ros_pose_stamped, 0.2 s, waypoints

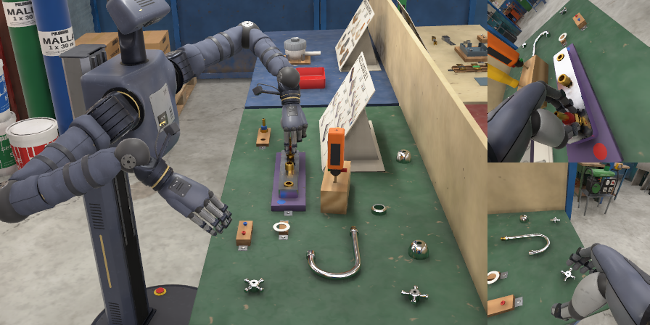R 409 -424 174, 20 46 -86, 92 -40 0, 70, tips 15 4 125, 21 89 125, 4 89 125, -13 89 121, -27 90 109. L 455 176 67, 0 1 -100, -32 95 1, 14, tips 18 -34 123, 24 -62 124, 5 -64 124, -10 -43 56, -22 -42 51. Base. Camera 824 -1475 838, -27 86 -43, 96 28 -6
right_pose: {position: {x: 0.4094, y: -0.4240, z: 0.1741}, orientation: {x: -0.807, y: -0.530, z: -0.219, w: 0.142}}
right_gripper: {position: 0.0700}
right_thumb: {thumb_x: 0.0151, thumb_y: 0.0042, thumb_z: 0.1246}
right_index: {index_x: 0.0209, index_y: 0.0892, index_z: 0.1254}
right_middle: {middle_x: 0.0037, middle_y: 0.0893, middle_z: 0.1254}
right_ring: {ring_x: -0.0128, ring_y: 0.0895, ring_z: 0.1214}
right_little: {little_x: -0.0275, little_y: 0.0897, little_z: 0.1090}
left_pose: {position: {x: 0.4546, y: 0.1758, z: 0.0667}, orientation: {x: -0.164, y: 0.986, z: 0.005, w: 0.003}}
left_gripper: {position: 0.0144}
left_thumb: {thumb_x: 0.0176, thumb_y: -0.0337, thumb_z: 0.1231}
left_index: {index_x: 0.0239, index_y: -0.0621, index_z: 0.1242}
left_middle: {middle_x: 0.0051, middle_y: -0.0640, middle_z: 0.1242}
left_ring: {ring_x: -0.0098, ring_y: -0.0429, ring_z: 0.0556}
left_little: {little_x: -0.0220, little_y: -0.0416, little_z: 0.0510}
base: {forward: 0.0000, left: 0.0000, turn_left: 0.000}

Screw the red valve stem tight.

right_pose: {position: {x: 0.4091, y: -0.4254, z: 0.1732}, orientation: {x: -0.807, y: -0.530, z: -0.218, w: 0.142}}
right_gripper: {position: 0.0712}
right_thumb: {thumb_x: 0.0151, thumb_y: 0.0045, thumb_z: 0.1246}
right_index: {index_x: 0.0208, index_y: 0.0888, index_z: 0.1254}
right_middle: {middle_x: 0.0037, middle_y: 0.0888, middle_z: 0.1254}
right_little: {little_x: -0.0274, little_y: 0.0909, little_z: 0.1088}
left_pose: {position: {x: 0.4554, y: 0.1744, z: 0.0667}, orientation: {x: 0.020, y: 1.000, z: 0.001, w: 0.000}}
left_gripper: {position: 0.0003}
left_thumb: {thumb_x: 0.0175, thumb_y: -0.0658, thumb_z: 0.1070}
left_index: {index_x: 0.0211, index_y: -0.0474, index_z: 0.1188}
left_middle: {middle_x: 0.0052, middle_y: -0.0471, middle_z: 0.1162}
left_ring: {ring_x: -0.0100, ring_y: -0.0419, ring_z: 0.0565}
left_little: {little_x: -0.0214, little_y: -0.0409, little_z: 0.0513}
